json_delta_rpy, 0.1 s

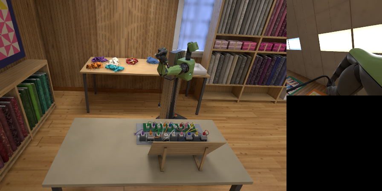R 254 -876 1467, 9 -100 3, 44 7 90, 6, tips 16 31 124, 16 59 125, 7 45 63, -10 43 55. Base. Camera 1011 -1895 1801, -57 67 -47, 74 68 6

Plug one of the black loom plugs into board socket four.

{"arm": {"grip": 0.00}, "base": {"forward": -0.4, "left": 0.0, "turn_left": -0.1}}
